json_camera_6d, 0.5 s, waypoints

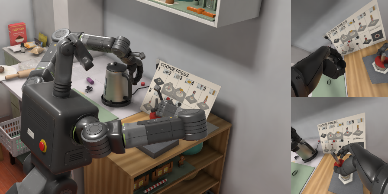R 54 56 1831, -54 23 81, 76 -28 59, 35, tips 15 22 124, 24 72 125, 6 72 125, -10 40 67, -21 39 59. L -50 -86 1873, -4 88 47, -52 38 -77, 30, tips 15 -23 124, 24 -68 125, 6 -69 125, -10 -43 56, -22 -42 51. Base. Camera 1114, 4 -88 -47
{"right": {"position": [0.054, 0.056, 1.831], "rotation": [-0.356, -0.934, 0.022, 0.760, -0.276, 0.589], "gripper": 0.035, "thumb": [0.015, 0.022, 0.124], "index": [0.024, 0.072, 0.125], "middle": [0.006, 0.072, 0.125], "ring": [-0.010, 0.040, 0.067], "little": [-0.021, 0.039, 0.059]}, "left": {"position": [-0.050, -0.086, 1.873], "rotation": [0.855, 0.272, -0.441, -0.516, 0.380, -0.767], "gripper": 0.030, "thumb": [0.015, -0.023, 0.124], "index": [0.024, -0.068, 0.125], "middle": [0.006, -0.069, 0.125], "ring": [-0.010, -0.043, 0.056], "little": [-0.022, -0.042, 0.051]}, "base": [0.000, 0.000, 0.000]}

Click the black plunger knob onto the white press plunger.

{"right": {"position": [0.055, 0.056, 1.831], "rotation": [-0.357, -0.934, 0.023, 0.760, -0.276, 0.588], "gripper": 0.036, "thumb": [0.015, 0.021, 0.124], "index": [0.024, 0.072, 0.125], "middle": [0.006, 0.072, 0.125], "ring": [-0.010, 0.040, 0.067], "little": [-0.021, 0.039, 0.059]}, "left": {"position": [0.040, -0.055, 1.791], "rotation": [0.835, 0.286, -0.471, -0.549, 0.371, -0.749], "gripper": 0.016, "thumb": [0.018, -0.050, 0.116], "index": [0.022, -0.054, 0.121], "middle": [0.006, -0.055, 0.120], "ring": [-0.010, -0.043, 0.056], "little": [-0.022, -0.042, 0.051]}, "base": [0.000, 0.000, 0.000]}
